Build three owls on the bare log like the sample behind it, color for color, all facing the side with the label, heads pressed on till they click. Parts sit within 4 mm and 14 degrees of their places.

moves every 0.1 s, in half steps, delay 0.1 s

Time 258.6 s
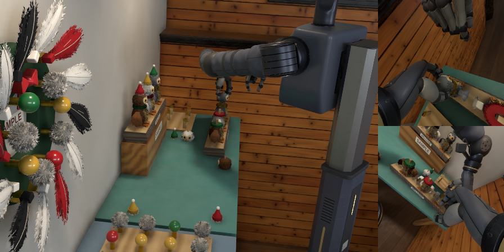C521 R581639733500600500400500497014t514526625i515568625m506543574r490541566l479539559e684583745 L548654747502600499429500429041t516483625i524427626m505427626r490457556l478458551e529595655

hold
hold
L499504498t502468491i498515496m500514495r500500501l500500501
L499508498t505453482i497523492m499522491
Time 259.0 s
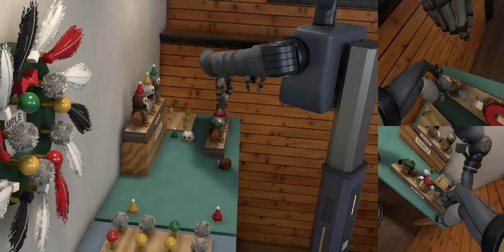C521 R581639733500600500400500497014t514526625i515568625m506543574r490541566l479539559e684583745 L548654747502600499430500429041t515483624i524427626m506427625r490457556l478458551e529595655

L499512498t506449479i497526491m499524490
L499516498r500500499
L498518501
L498522501498500501500l501500499
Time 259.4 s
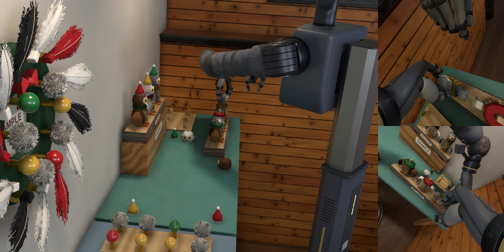C521 R582639733500600500400500497014t514526625i515568625m506543574r490541566l479539559e684583745 L548655747502600499430501429039t515482625i525428625m505428625r490457556l478458551e529595655

L500518500
L499520498
L499524498
L499528498
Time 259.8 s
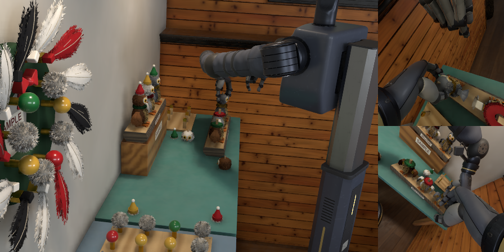C521 R582639732500600500400500497014t514526625i515568625m506543574r490541566l479539559e684583745 L548656747501600499430500429040t515483625i525428625m505428625r490457556l478458551e530596655

L499532498
L497536499
L497538499
L499542498
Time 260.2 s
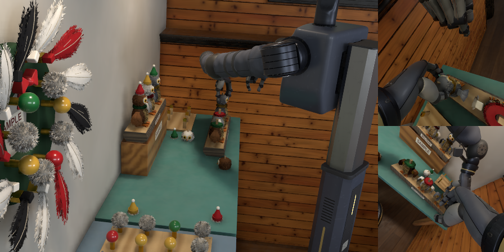C521 R582639732500600500400500497014t514526625i515568625m506543574r490541566l479539559e684583745 L548657747501600499430501429040t515483625i525428625m505428624r490457556l478458551e531596655

L498504505500500500500
hold
R498502505
hold
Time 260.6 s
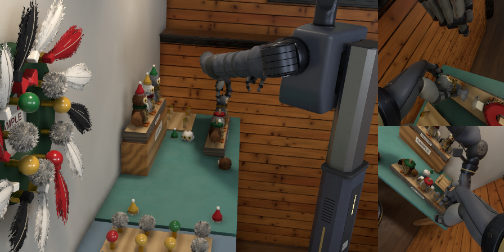C521 R581639733500600500400500497014t514526625i515568625m506543574r490541566l479539559e684583745 L548657747501600499430500429039t516483625i525429625m506429624r490457556l478458551e531597655

hold
hold
L499504503t503460487i497518495m500517494
L499500503t500485498i499506499m500506499
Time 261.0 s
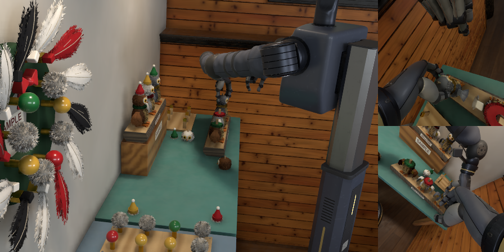C521 R581639733500600500400500497014t514526625i515568625m506543574r490541566l479539559e684583745 L548657747501600499430500429040t516483625i525429625m505429624r490457556l478458551e531597655

Lt500501500i500499500m500499500
Lt500502500i500498500m500498500
Lt500502500i500497500m500497500
Lt500503500i500496500m500496500
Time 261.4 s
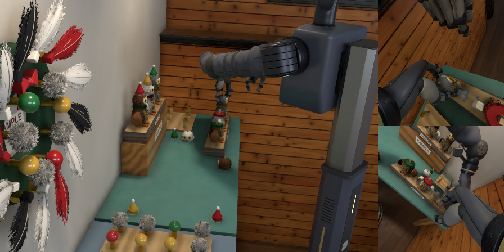C521 R581639733500600500400500497014t514526625i515568625m506543574r490541566l479539559e684583745 L548657748501600499430500429045t516487625i525426625m506427625r490457556l478458551e531597655

Lt499506499i499492500m500492500r500502504l500502504
Lt499502499i499495500m500495500r500501504l500501503
L500496500i499496500m501495500r500502507l501502506
L501486497t500502500i500495500m501495500l500501503
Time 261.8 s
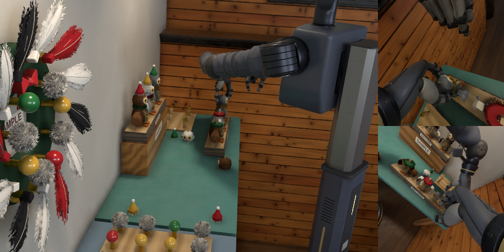C521 R581639733500600500400500497014t514526625i515568625m506543574r490541566l479539559e684583745 L548657748502600499430501429056t515490624i524420625m506420625r490459560l478459554e531597655

L499470498i500495500r500500503l500500503
L496450495t500502500m500497500r500500502l500500502
L488438487r500500502
L473444470r500500502e446468468
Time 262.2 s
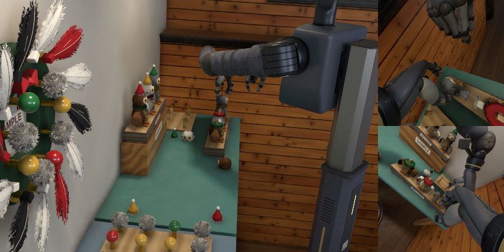C521 R581639733500600500400500497014t514526625i515568625m506543574r490541566l479539559e684583745 L548649747501600500430501429062t515492624i524415625m506415625r490460564l478460558e528594654

L456462449l501500501e432476450
L437486431500498500500r500500501e425492431
L427508422e431510420
L426524420e442516420
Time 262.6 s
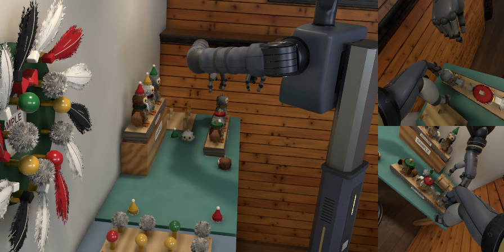C521 R581639733500600500400500497014t514526625i515568625m506543574r490541566l479539559e684583745 L535643733501600500430501428063t515492624i524415625m506415625r490460566l479461559e510590639

L430536423500498500500e452520425
L433548426e462524427
L436556429
L440564432500500500500
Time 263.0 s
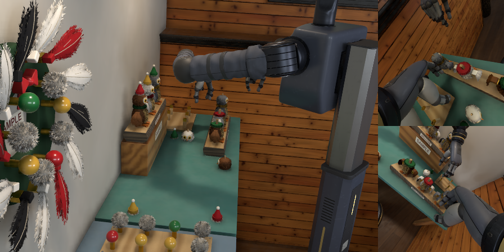C521 R581639733500600500400500497014t514526625i515568625m506543574r490541566l479539559e684583745 L522651719500600500431501428063t515492624i524415625m506415625r490460566l479461559e503594626

L445570438
L454578450500498500500
L465580462
L480566478e507524491
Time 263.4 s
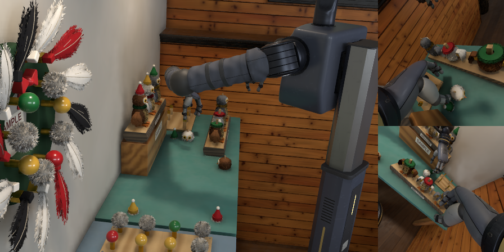C521 R581639733500600500400500497014t514526625i515568625m506543574r490541566l479539559e684583745 L510667706501600501432501427063t515492624i524415625m506415625r490460566l479461559e500602615

L492546490
L497524499
hold
hold
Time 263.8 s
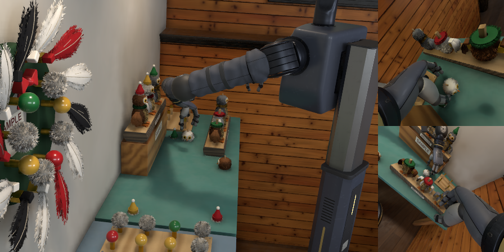C521 R581639733500600500400500497014t514526625i515568625m506543574r490541566l479539559e684583745 L508676704501600501432501427063t515492624i524415625m506415625r490460566l479461559e502606614

hold
L501514497t500494500i500505500m500505500
L500530496498500501500
L501542497t500494500i500505500m500505500
L499546498t500496500i500505500m500505500
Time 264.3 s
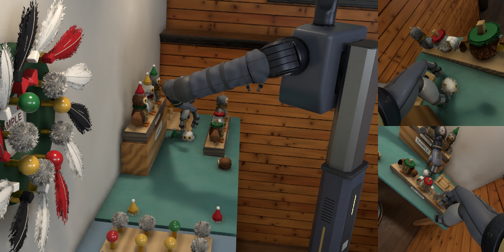C521 R581639733500600500400500497014t514526625i515568625m506543574r490541566l479539559e684583745 L509679704500600500432500427055t515488624i524418625m506418625r490460566l479461559e503608614

L502536499t500496500i500505500m500505500
L500518500501500502500t500496500i500505500m500505500
L500508500t500496500i500505500m500505500
Lt500501500i500501500m500499500
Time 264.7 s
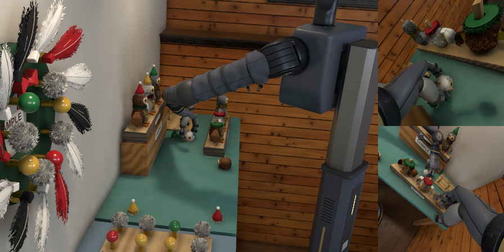C521 R581639733500600500400500497014t514526625i515568625m506543574r490541566l479539559e684583745 L509686703500600500432500427045t515484624i524424625m506424625r490460566l479461559e505611616

Lt500494500i499503500m500502500r500500499
Lt501487498i499505499m500505499r500500497l500500498
Lt501482497i499508499m500508498
Lr500500497l501500497
L498500501t501483497i499510498m500509498r500500497
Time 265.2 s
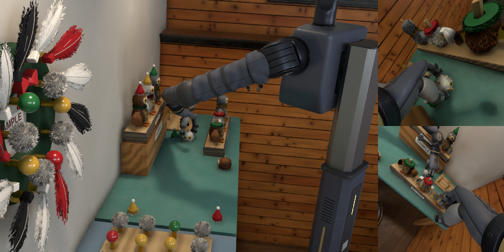C521 R581639733500600500400500497014t514526625i515568625m506543574r490541566l479539559e684583745 L509686703500600500432500427041t515482624i524426625m506426625r490460564l479460557e505612616

L498486501500496500500r500500497l501499498
L495470504500488500500r500500497l500500498
L494452511500472500500r500500497l500500498
L498442516500454500500e471458475
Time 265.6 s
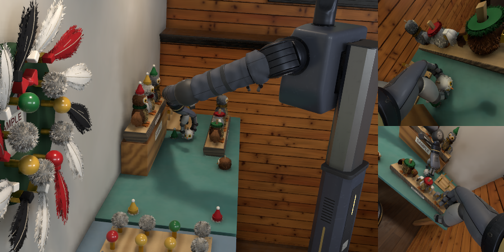C521 R581639733500600500400500497014t514526625i515568625m506543574r490541566l479539559e684583745 L508682704499600500437500422038t515480624i524428625m507427625r490460560l479460554e503609613

L505438517500444500500t501484497r500499497l500499498
L516438517500440500500e476458479
L526442517499440498500e489484483
L534444519501442497500m499507498r500499499l500499499e501508491
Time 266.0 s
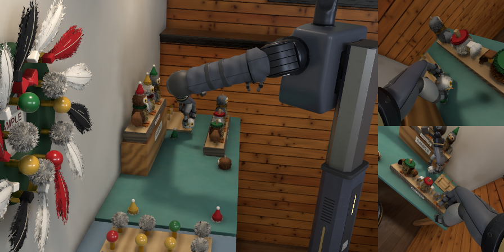C521 R581639733500600500400500497014t514526625i515568625m506543574r490541566l479539559e684583745 L509670707499600499468499405037t515479624i524428625m507428625r490459557l479459552e498601609

L539446516500440500500e505512502
L550444516500436500500
L561444516500432500500r499499499
L571446516500432500500
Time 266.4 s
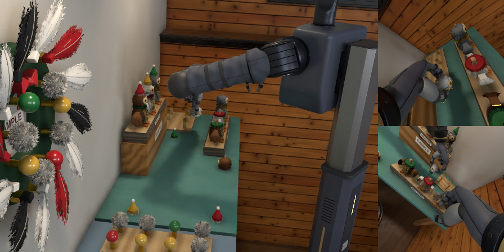C521 R581639733500600500400500497014t514526625i515568625m506543574r490541566l479539559e684583745 L518658711500600499513499401036t515479624i523428625m506428625r490458556l478458551e499603610

L581454514501434502500
L587464512500438500500
L577480508500448500500e545504579
L555500503498466501500e534496557
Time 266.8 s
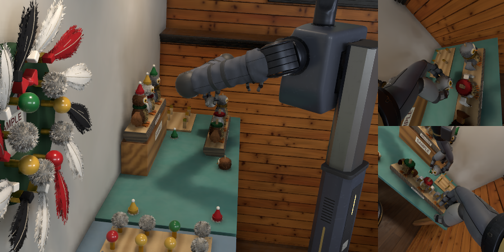C521 R581639733500600500400500497014t514526625i515568625m506543574r490541566l479539559e684583745 L535648714500600501558500418036t515479624i523428625m506428625r490458556l478458551e507606624

L530510501498482501500e522500532
L513508499
hold
hold
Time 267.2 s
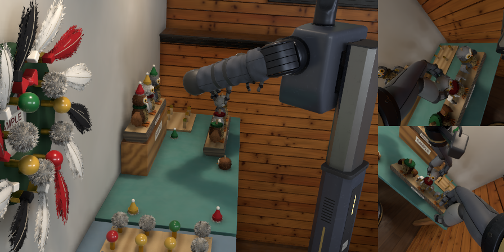C521 R581640733500600500400500497014t514526625i515568625m506543574r490541566l479539559e684583745 L543648715500600500571500430037t515480624i524428625m506428625r490458556l478458551e511606632

L500500500
L500502500
L500508500498500501500
L498512501
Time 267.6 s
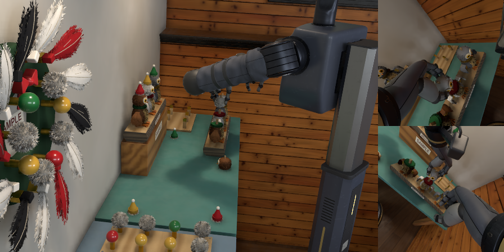C521 R581639733500600500400500497014t514526625i515568625m506543574r490541566l479539559e684583745 L543649715500600500571500429040t515482624i524427625m506427625r490458556l478458551e512606632

L498512501498498501500
L500510500
L500508500
L500508500
